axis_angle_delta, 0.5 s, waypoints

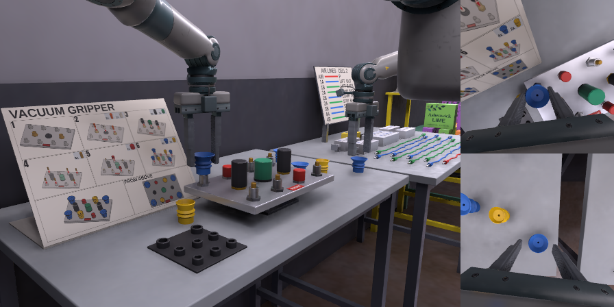R 418 -446 76, 0 0 -100, -14 -99 0, 80. L 548 170 127, 0 0 -100, -29 -96 0, 56. Base. Camera -118 797 340, 66 -72 -21, -74 -68 0

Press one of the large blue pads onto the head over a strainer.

right position: 0.0 0.0 -0.1; rotation: -0.01 -0.22 -0.98 0.7
left position: 0.0 0.0 -1.0; rotation: -0.39 -0.91 0.14 0.1; gripper: 4.7
base: 0.0 0.0 0.0
